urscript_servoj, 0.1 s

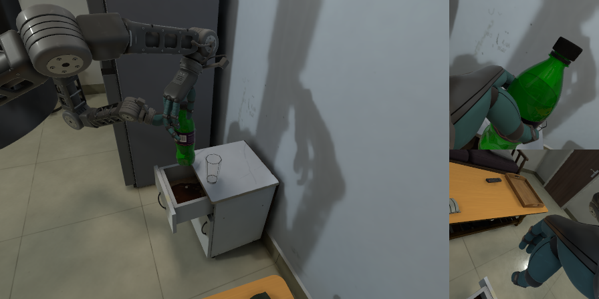R joints 123 -7 -128 57 134 -115 170, 526 -36 368, 1 1 -100, -54 -84 -1, 43, tips 15 17 124, 24 75 126, 6 76 125, -10 41 66. L joints -10 13 -20 133 -22 -54 105, 512 137 199, 71 -58 -41, -63 -78 1, 65, tips 15 -8 124, 20 -88 125, 3 -89 125, -14 -90 121. Torso joints 54. Base. Camera 624 -682 766, 5 79 -61, 100 1 9
servoj([2.1497, -0.1161, -2.2311, 1.0032, 2.3432, -2.0102, 2.9588]) # right
rq_move(140) # right
set_thumb([0.015, 0.017, 0.124]) # right
set_index([0.024, 0.075, 0.126]) # right
set_middle([0.006, 0.076, 0.125]) # right
set_ring([-0.010, 0.041, 0.066]) # right
servoj([-0.1779, 0.2337, -0.3447, 2.3141, -0.3893, -0.9448, 1.8368]) # left
rq_move(81) # left
set_thumb([0.015, -0.008, 0.124]) # left
set_index([0.020, -0.088, 0.125]) # left
set_middle([0.003, -0.089, 0.125]) # left
set_ring([-0.014, -0.090, 0.121]) # left
set_torso([0.054])
set_base([0.000, 0.000, 0.0000])

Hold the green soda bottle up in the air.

servoj([2.1476, -0.1185, -2.2317, 0.9967, 2.3417, -2.0114, 2.9559]) # right
rq_move(141) # right
servoj([-0.1514, 0.2255, -0.3638, 2.2982, -0.3769, -0.9479, 1.8208]) # left
rq_move(120) # left
set_thumb([0.019, -0.037, 0.120]) # left
set_index([0.020, -0.070, 0.124]) # left
set_middle([0.004, -0.080, 0.124]) # left
set_ring([-0.013, -0.084, 0.121]) # left
set_base([0.000, 0.000, 0.0184])
